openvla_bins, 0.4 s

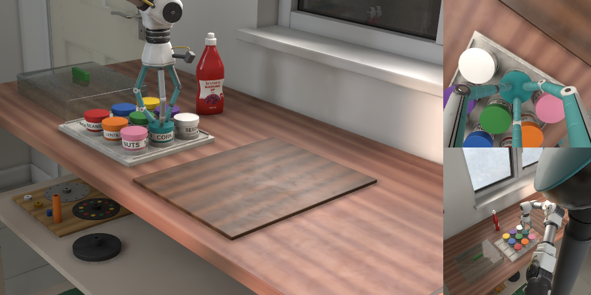R -156 -70 1765, -1 93 38, -73 25 -63, 24, tips 0 -18 199, 16 9 198, -16 9 198. Base. Camera 1603, 2 -93 -37

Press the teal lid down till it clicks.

121 107 110 128 128 128 7 128 146 121 107 116 118 149 116 118 128 127 128
